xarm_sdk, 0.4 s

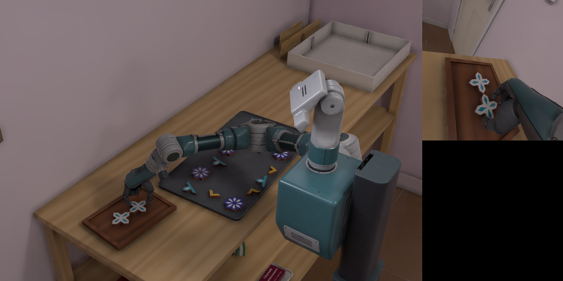R 607 122 883, 0 2 -100, 75 66 2, 28, tips 15 17 124, 15 76 125, 7 44 74, -10 39 65, -21 39 58. Base. Camera -396 1088 2091, 48 -66 -58, -81 -59 0
arm.set_servo_cartesian([607.3, 122.0, 883.4, 179.1, -0.7, 131.2])
arm.set_gripper_position(245)
arm.move_thumb(15.0, 17.3, 124.0)
arm.move_index(15.2, 76.3, 125.5)
arm.move_middle(6.5, 43.7, 73.6)
arm.move_ring(-9.6, 39.5, 64.7)
arm.move_little(-21.4, 38.8, 57.8)
base.move(0.0, 0.0, 0.0)

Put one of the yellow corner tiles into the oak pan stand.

arm.set_servo_cartesian([561.6, 53.2, 901.8, 179.2, -0.7, 131.2])
arm.set_gripper_position(249)
arm.move_thumb(15.3, 17.2, 124.0)
arm.move_index(15.3, 76.3, 125.5)
arm.move_middle(6.5, 43.7, 73.7)
arm.move_ring(-9.6, 40.5, 65.7)
arm.move_little(-21.3, 38.9, 59.5)
